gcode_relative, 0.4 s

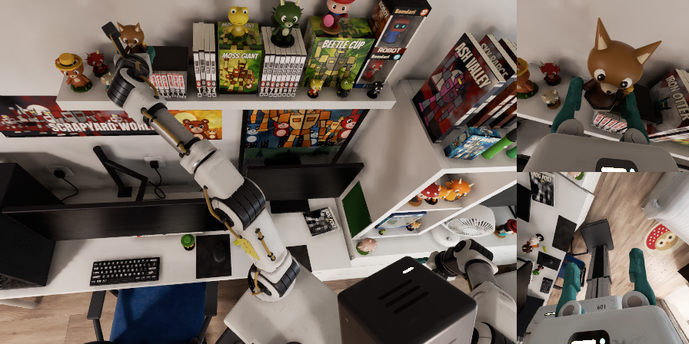R 384 -176 608, 0 0 -100, 0 -100 0, 72. L 174 760 971, 60 74 -31, 78 -63 0, 54. Camera -142 179 1474, 44 25 -86, 63 -77 10

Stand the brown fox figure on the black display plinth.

T1 G91 G1 X1.1 Y-0.4 Z-0.4
T2 G91 G1 X49.3 Y-6.3 Z-10.4 A-0.4 B0.1 C0.9 S35.0
